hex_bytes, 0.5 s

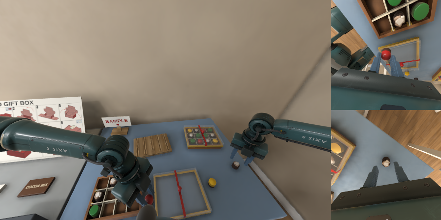R 331 456 290, 0 100 0, 81 0 -59, 44. L -57 429 141, 33 93 -15, 44 -1 90, 26. Base. Camera 518, 0 55 83, 100 0 0

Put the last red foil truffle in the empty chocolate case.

800800800800800800998CB352C6538AB7FE98ECA8800800800
